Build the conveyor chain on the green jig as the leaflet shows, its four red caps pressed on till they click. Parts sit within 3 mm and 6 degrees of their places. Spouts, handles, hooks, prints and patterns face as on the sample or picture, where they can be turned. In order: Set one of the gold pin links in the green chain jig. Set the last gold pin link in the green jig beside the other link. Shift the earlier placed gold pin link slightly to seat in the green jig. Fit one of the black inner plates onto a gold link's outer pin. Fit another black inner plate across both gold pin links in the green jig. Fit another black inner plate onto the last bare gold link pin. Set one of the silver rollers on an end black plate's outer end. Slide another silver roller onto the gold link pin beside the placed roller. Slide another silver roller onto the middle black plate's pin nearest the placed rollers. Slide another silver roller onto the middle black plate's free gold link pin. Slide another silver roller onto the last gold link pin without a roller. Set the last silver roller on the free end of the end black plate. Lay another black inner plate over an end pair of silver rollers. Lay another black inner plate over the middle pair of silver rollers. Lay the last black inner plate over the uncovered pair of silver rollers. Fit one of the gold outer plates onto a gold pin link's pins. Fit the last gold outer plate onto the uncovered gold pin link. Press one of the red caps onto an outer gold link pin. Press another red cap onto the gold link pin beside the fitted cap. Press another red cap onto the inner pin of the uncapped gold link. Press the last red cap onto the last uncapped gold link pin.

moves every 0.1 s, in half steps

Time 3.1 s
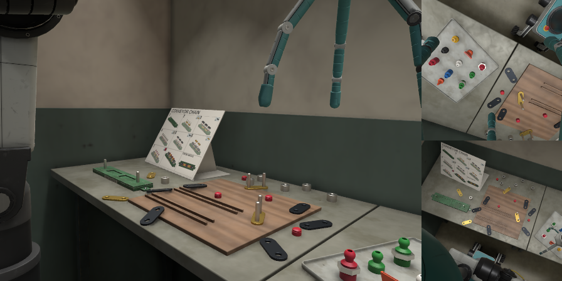C507 R537499347500600500437500578175t500404700i583548700m417548700e506442266

R498498502
hold
R498496502
hold
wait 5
R496500506
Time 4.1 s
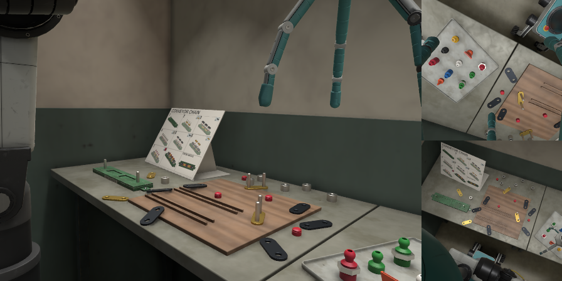C507 R538499347499600500437500578175t500404700i583548700m417548700e506442266

R494508524t500506500i495497500m505497500
R491518541t500512500i490494500m510494500
R491516539t500512500i490494500m510494500
R494510528t500511500i491495500m509495500
Rt500511500i490495500m510495500
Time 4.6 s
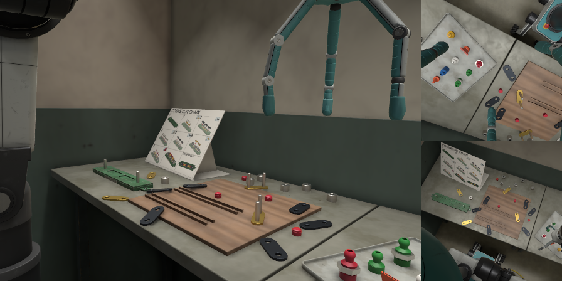C507 R537502352499600499437500578148t500420700i570540700m430540700e507434269

Rt500511500i491495500m509495500
Rt500511500i491495500m509495500
Rt500511500i491494500m509494500
Rt500511500i491494500m509494500
R496496500t500511500i490494500m510494500
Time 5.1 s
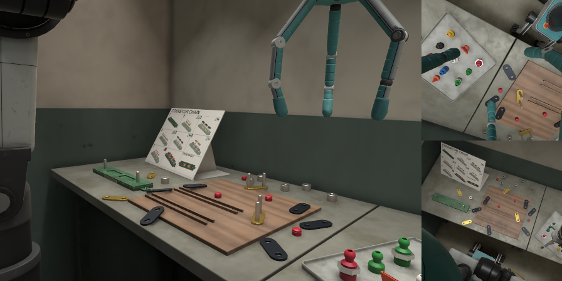C507 R537502353500600500437500578111t500439700i554531700m446531700e507434269

R494494502t500511500i490495500m510495500
R494494502t500511500i490495500m510495500
Rt500512500i490494500m510494500
Rt500512493i490494498m510494498
Rt500512482i490494488m510494488
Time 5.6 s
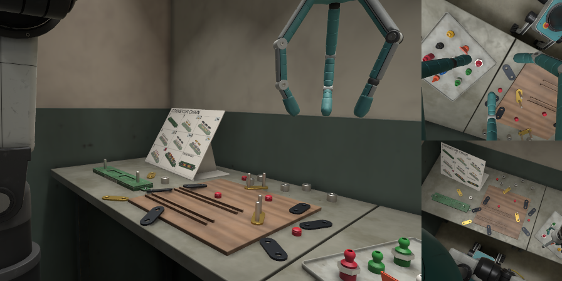C507 R536501352499600500437500578072t500459695i538522698m462522698e507434269

Rt500512471i490494478m510494478
Rt500511477i490494472m510494472
Rt500511487i491495480m509495480
Rt500510497i491495491m509495491
R498506502t500506499i492496498m508496498e496510496
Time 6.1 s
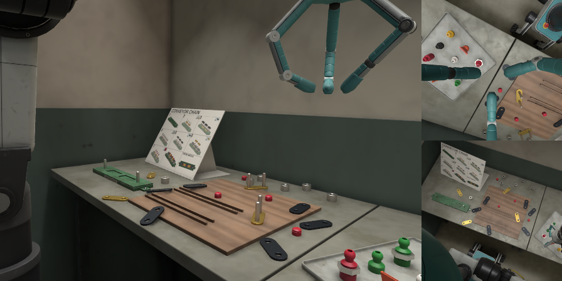C507 R536501352500600500437500578034t500478668i521512668m479512668e507434269

R498522502t500505500i495497500m505497500e492512497
R498538502t500501500i499500500m501500500e490522499
R498554502t500506497i494497497m506497497e490534499
R498566502t500501500i499499500m501499500e492544499
R498564502t500505497i494496497m506496497e494550498
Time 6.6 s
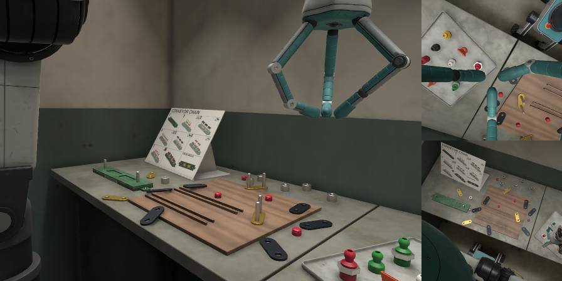C507 R537511353499600500437500578021t500483667i515509666m485509666e506437270

R498558502500500500500t500509496i490494495m510494495e496552498
R498554502t500499501i501500501m499500501e498552498
R498550502e498550498
R496546502i507504504m493504504e498550498
R496544500e496548498
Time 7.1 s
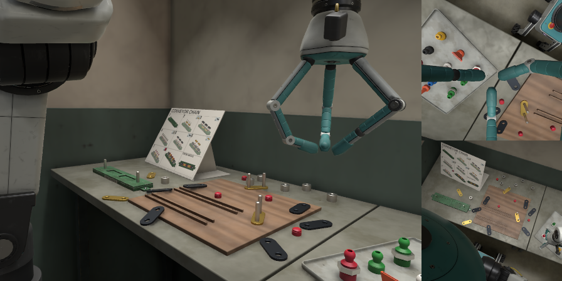C507 R537522353499600500437500578021t500483667i515508667m485508667e505446270

R496544500e496548498
R498546500e496546500
R498544502e496546500
R498544502e494542500
R496538502e490538499
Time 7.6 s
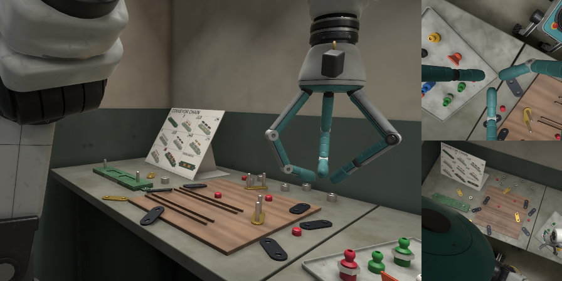C507 R537532353499600500437500578022t500483667i515509667m485509667e504454270

R496526500e484528501
Re484512499
R496502500
hold
hold
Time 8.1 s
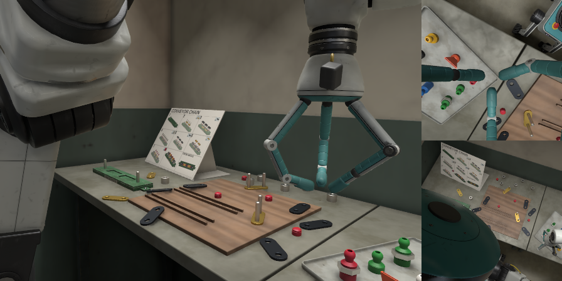C507 R536535353500600500437500578022t500483667i515509667m485509667e501456271

hold
hold
hold
B498505503
B493515509
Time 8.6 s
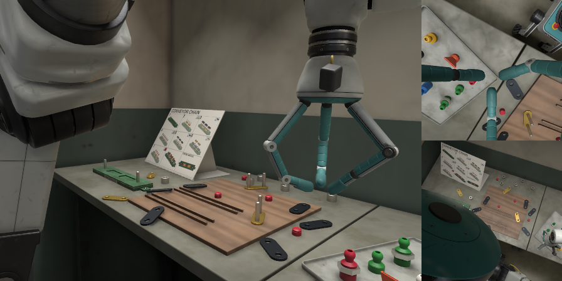C507 R536536353499600500436499577022t500483667i515509667m485509667e501456272

B487528517
B481540524
B477548529
B475553533
R496496504 B474554534
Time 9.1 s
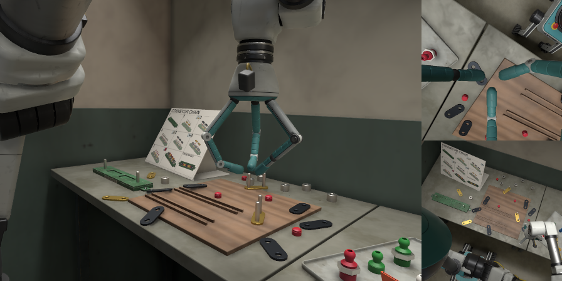C507 R511535379500600499429500570022t500483667i515509667m485509667e488454292

B474552533
B475548531
B479541527
B484532521
B490521514
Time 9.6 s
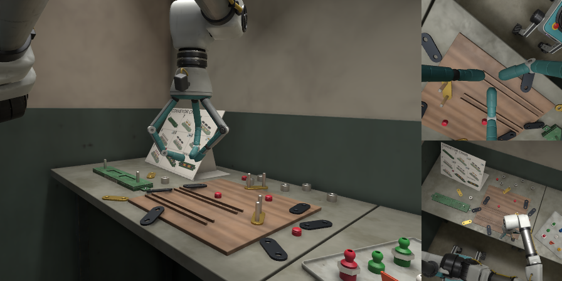C507 R486535399500600499422500563022t500483667i515509667m485509667e471456311

B496509506
hold
hold
hold
hold
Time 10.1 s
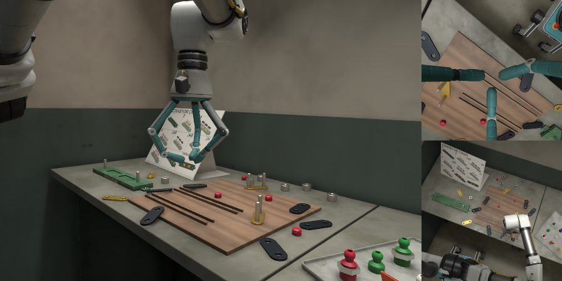C507 R487535399499600500422499562022t500483667i515509667m485509667e470457312

hold
hold
hold
hold
hold
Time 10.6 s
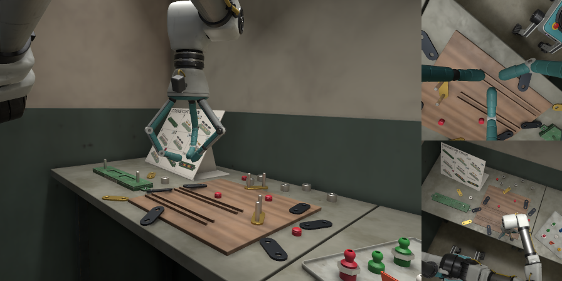C507 R486535400499600500422500562022t500483667i515509667m485509667e469456313

R510488507500496500500
R525480516500490500500
R556476532500480500500
R583478548500472500500
R602484559500466498500
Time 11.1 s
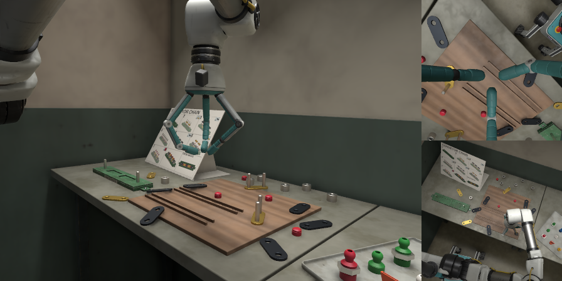C507 R496532405499600499415500553022t500483667i515509667m485509667e473454318

R612492564502462498500
R612500564502462498500
R608508562502462498500
R587514550502470498500
R562518536502478496500
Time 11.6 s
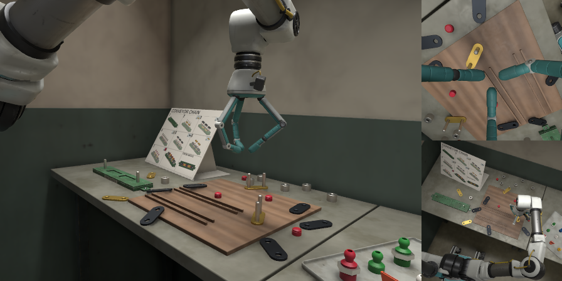C507 R518533417499600499405499530022t500483667i515509667m485509667e480450335

R533514520
R513506509
hold
hold
R496498500500500500500
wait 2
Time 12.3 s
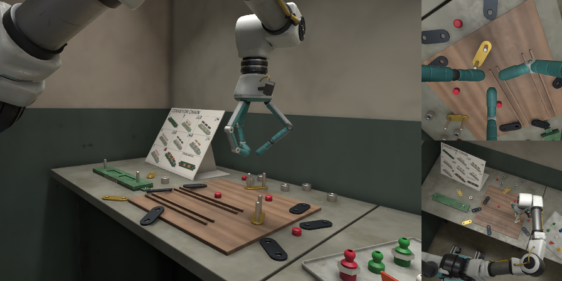C507 R521535419500600500404500527022t500483667i515509667m485509667e482450339

R502510504
R507528511
R516556523
R526580532
R529592538
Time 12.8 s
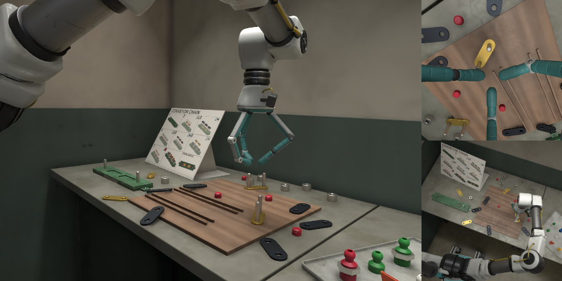C507 R524543422500600500404500527022t500483667i515509667m485509667e485452343

R529594538
R526578532
R518558523
R509532513
hold
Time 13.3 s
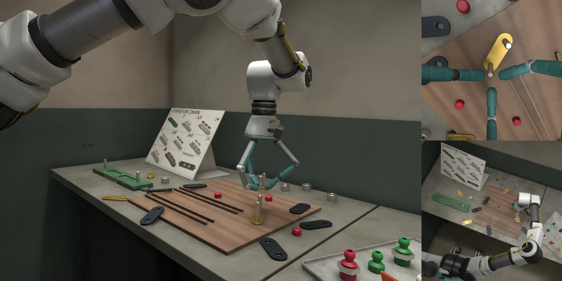C507 R529558428500600500404500527022t500483667i515509667m485509667e489456353

hold
hold
hold
R498510500
R498526500
R498542500e515528509
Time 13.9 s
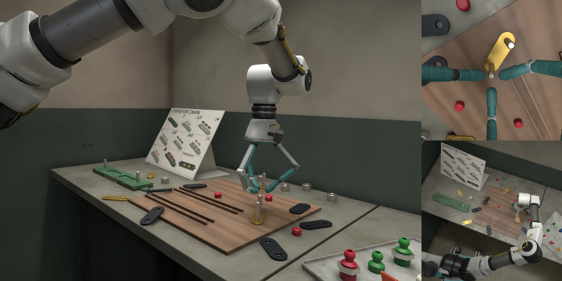C507 R529560428500600500404500527022t500483667i515509667m485509667e490457353

R498550500
R498546500
R496534500500500500500
R496520500
hold
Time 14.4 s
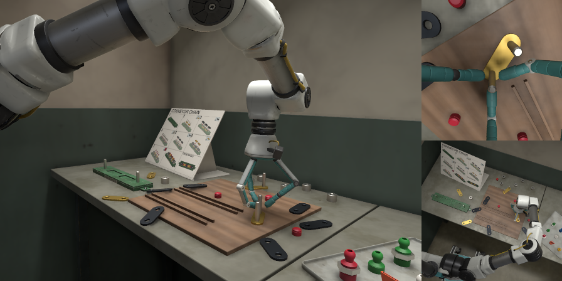C507 R529569428500600500404500527022t500483667i515509667m485509667e492460355

hold
hold
hold
Rt500505500i496498500m504498500
hold
Rt500505500i496498500m504498500
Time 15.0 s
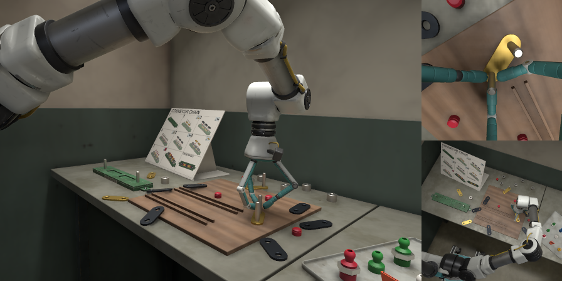C507 R529570428500600500404500527015t500487667i512507667m488507667e492460355

Rt500505500i496498500m504498500
Rt500505500i496498500m504498500
Rt500505500i496497500m504497500
Rt500501500i499499500m500499500
Rt500502498i497498498m503498498
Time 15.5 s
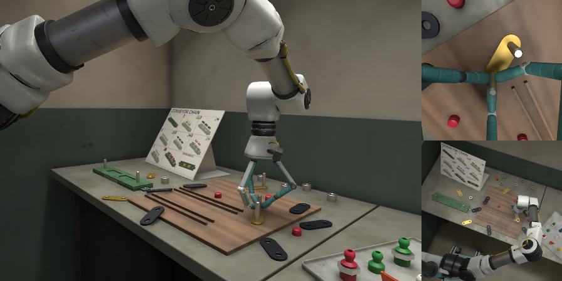C507 R529569428500600500404500527007t500491668i509506668m491505668e492460355

Rt500505496i494496495m506497495
Rt500506496i492495495m508496495
Rm507496496
Ri493496496
R496488500
R496472500
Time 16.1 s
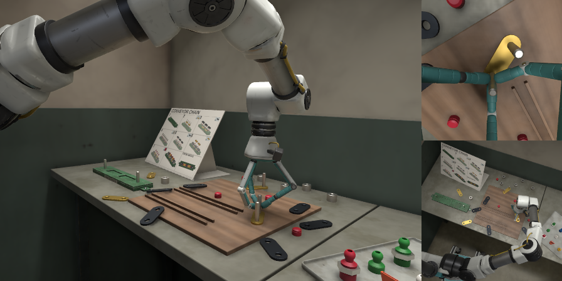C507 R529569428500600500404500527006t500492667i508505667m492505667e492460355

R486450493500496500500
R467428484500492500500
R440420468500488500500t500504497i494496496m506497497
R413426454500482500500t500505497i493496496
R394442442498478500500e471502404
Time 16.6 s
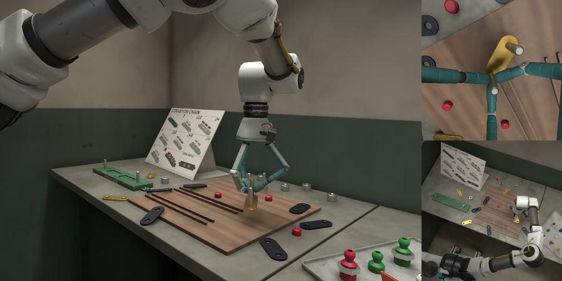C507 R524559425500600500403500522006t500492666i509505667m492505667e488456346

R384456438498474500500i493496495e471518400
R392470442498476500500m507496496e474526410
R411480452498482500500
R438488468498488502500
hold
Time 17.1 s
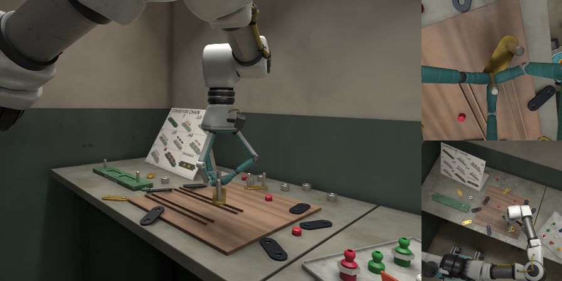C507 R503552414501600500400501507006t500492666i509505667m492505667e482459328

R484496493
hold
hold
hold
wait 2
R498496496
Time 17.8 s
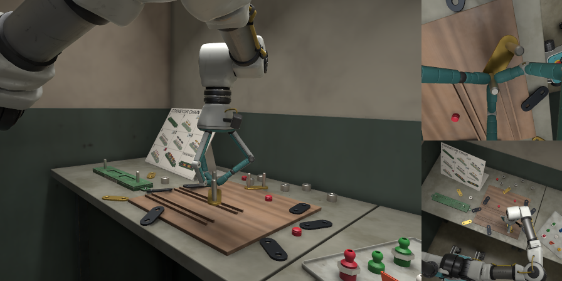C507 R501551412500600500400500505006t500492666i509505667m492505667e482459328

R499494490500502500500
R499494482500504500500
R500496476500506500500
R498496472500506498500
R496498470500508498500
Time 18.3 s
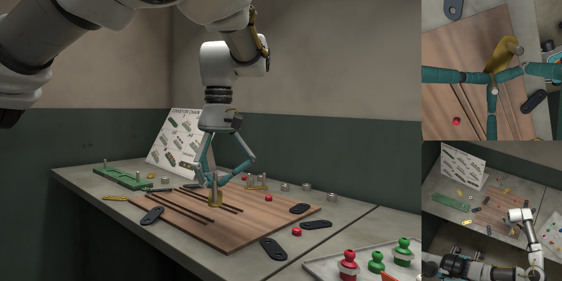C507 R501551409500600500400500508006t500492666i509505667m492505667e481462324

R494500468500508500500e497548462
R490504465498508500500e499562458
R486508471498508500500e507588460
R481512479e512606469
R481510491e519624481
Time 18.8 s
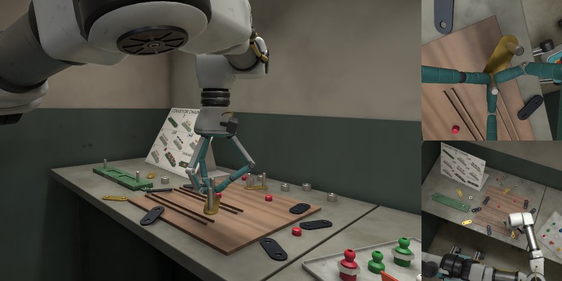C507 R499553403500600500401500514006t500492666i509505667m492505667e481475316

R480510497e521628493
R484506503
R484504505500498500500e513584509
R481502509500496500500
R479504515500494500500
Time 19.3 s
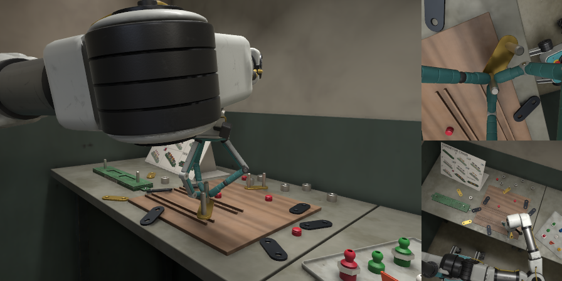C507 R496555403500600500401500513006t500492666i509505667m492505667e484494316

R476504520498494500500
R474500528498492500500t500505498i492495494m507497497
R471500534500490500500
R473498538502488500500
R473494540502486500500
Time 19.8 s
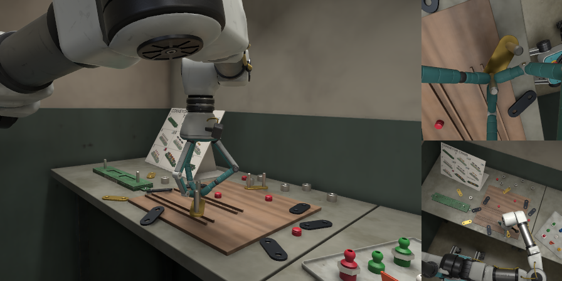C507 R491556408500600499400500506006t500492667i509505667m492505667e484476320

R473490542502484500500
R475486542500484500500
R477482542500484500500
R479480539500486500500
R481478537502486500500
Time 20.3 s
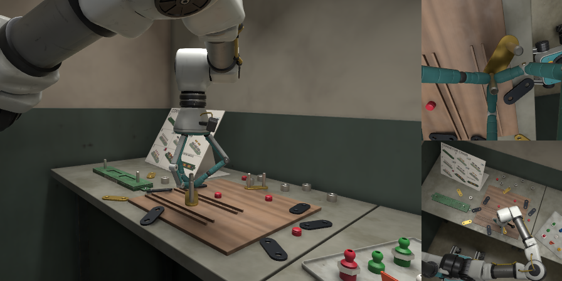C507 R487554416500600499400500496006t500492667i509505667m492505667e485463330

R484480531502488500500
R486480527502490500500
R488482521500492500500
R491484515500494500500
R493488510
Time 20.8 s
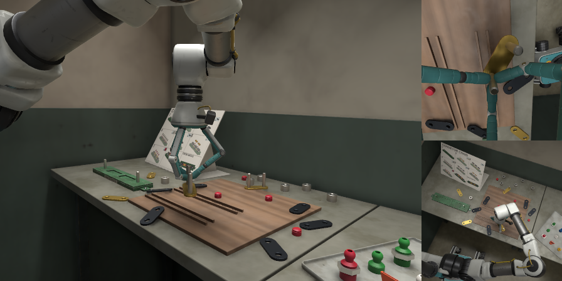C507 R485550422500600500401500489006t500492667i509505667m492505667e485458335

R494492506500498500500
R496496502
hold
hold
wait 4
R496496502 B500501502
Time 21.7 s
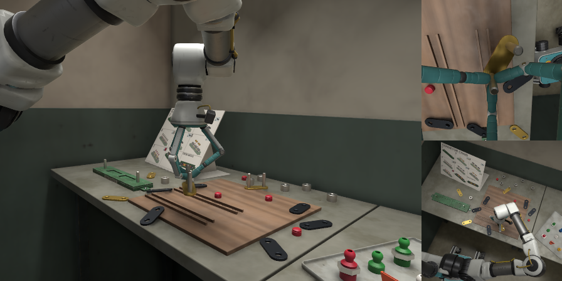C507 R485550422500600500401500488006t500492667i509505667m492505667e485458335

B498502510
B496502521
R494496502i492496495m506496497 B494503533
B492504544
B490505554
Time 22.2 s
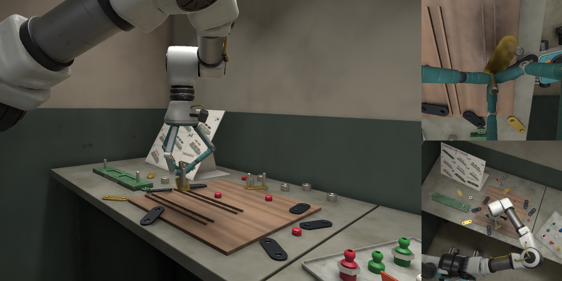C507 R480550431500600500402500481006t500492667i508505667m492505667e487457348

B488506562
B487506568
B486506573
B486507576
B485507577
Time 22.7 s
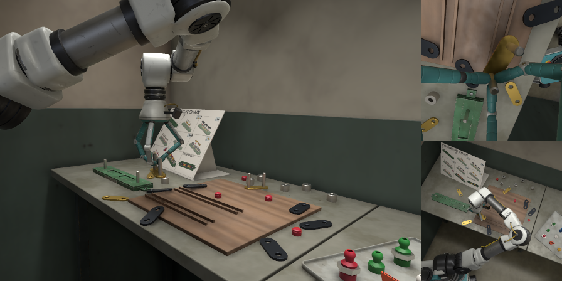C507 R459550457500600500410500457006t500492667i508505667m492505667e486457379

B486507575
B486506572
B487506568
B488505561
B491505552
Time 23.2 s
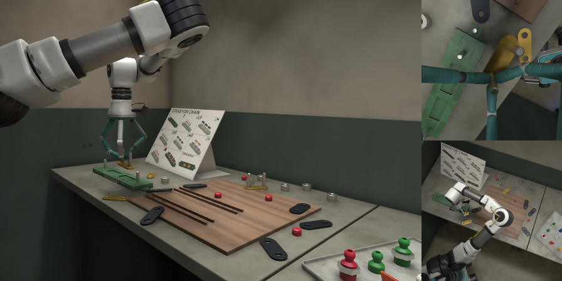C507 R429550478500600500425500434006t500492667i508505667m492505667e478457410

B492504543
B494503533
B496502521
B499501509
R500498498
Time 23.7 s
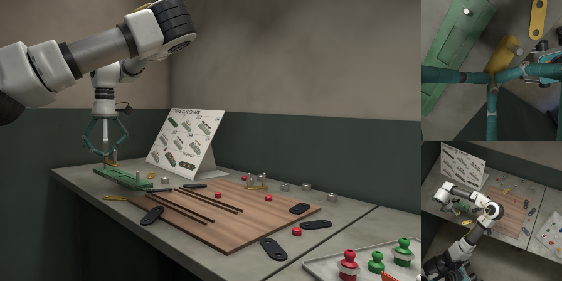C507 R414550486500600500434500425006t500492667i508505667m492505667e472458421

hold
hold
hold
hold
R496484506
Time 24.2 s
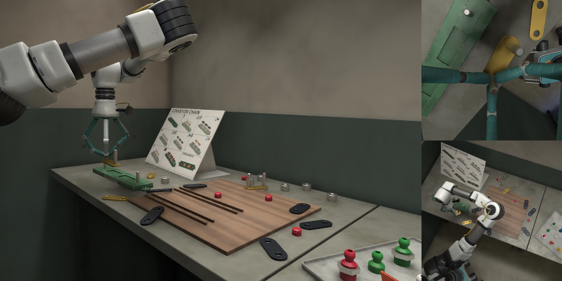C507 R414550486500600500434500425006t500492667i508505667m492505667e472458421

R493472520498502500500
R486474551498506498500
R478486585496508498500
R472508610494510496500
R471524620494512496500
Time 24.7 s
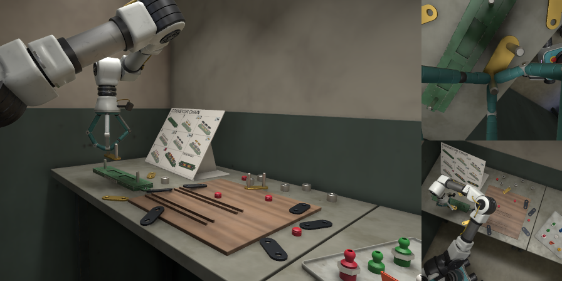C507 R412547497501600497431499427006t500492667i508505667m492505667e464450432

R471540620494512496500
R472550614496512496500e428520611
R474560604496510496500
R477566591498510498500
R483560565
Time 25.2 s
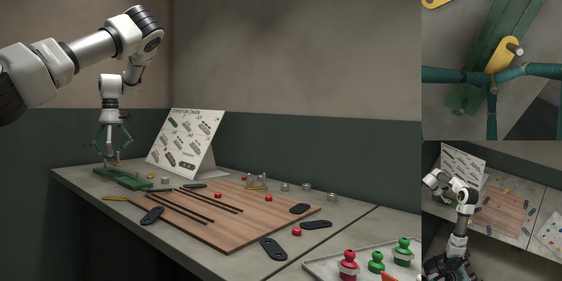C507 R407560522504600492425498434006t500492667i508505667m492505667e448452454

R489550539500504498500
R495530518
hold
R498502502502500500500
hold
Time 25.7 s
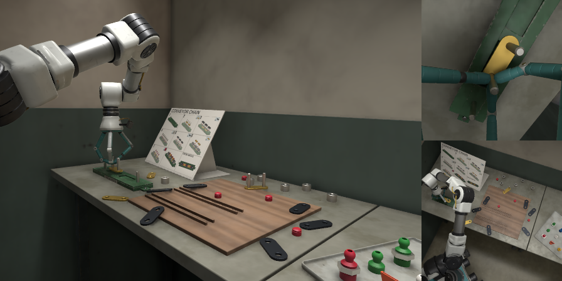C507 R406565526504600492424498434006t500492667i508505667m492505667e444456460

hold
hold
hold
R500496496
hold
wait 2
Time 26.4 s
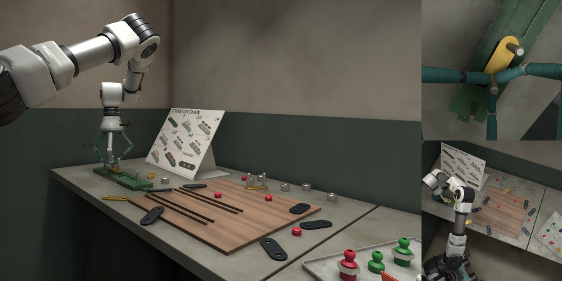C507 R406565526504600493425498434006t500492667i508505667m492505667e444456460

Rm507497497
hold
hold
R496496500498498500500
R494498502498498502500
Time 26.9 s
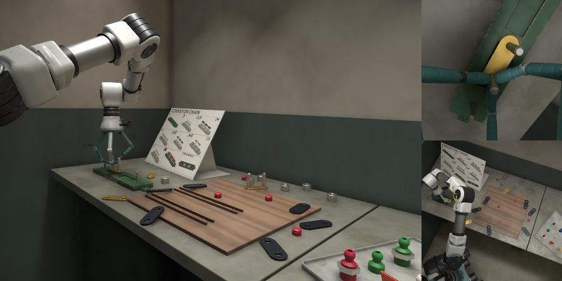C507 R406565526504600492425498434006t500492667i508505667m492505667e444456460

R492504503496496502500
R492510503
R492514503
R494516502
R496512498
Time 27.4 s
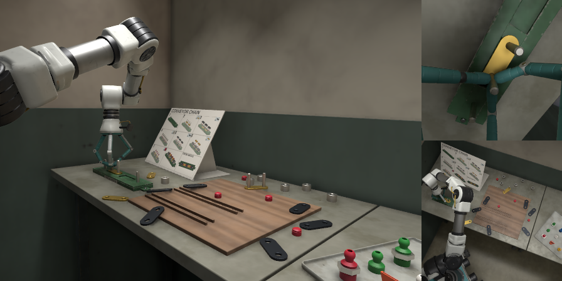C507 R405568527503599490426496433006t500492667i508505667m492505667e443458462

hold
hold
hold
R496492500
R494488502
R492488505
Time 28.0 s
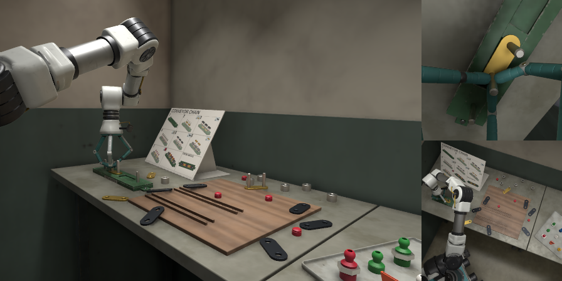C507 R405569527503599490426496433006t500492667i508506667m492505667e443458463

R487490509
R489496507
R494502504
R498504500
R498502498
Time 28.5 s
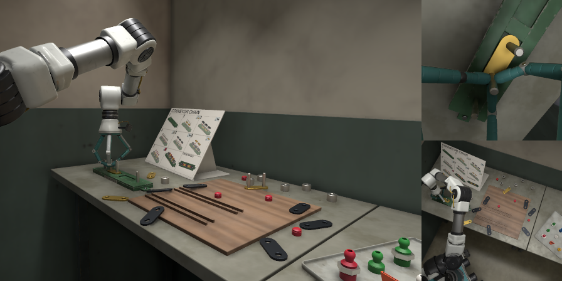C507 R403569528503599490426496433006t500492667i508505667m492505667e441458464

R498500498
hold
R498498498
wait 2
R496496500
R496494502500500502500
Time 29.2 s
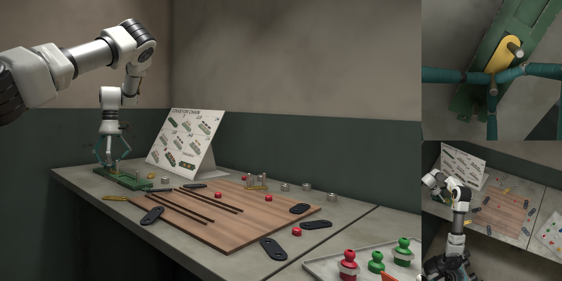C507 R403569528503599491426496433006t500492667i508506667m492505667e441458464

R496494500506500504500
R498496498509502509500
R500498496510502507500
hold
hold
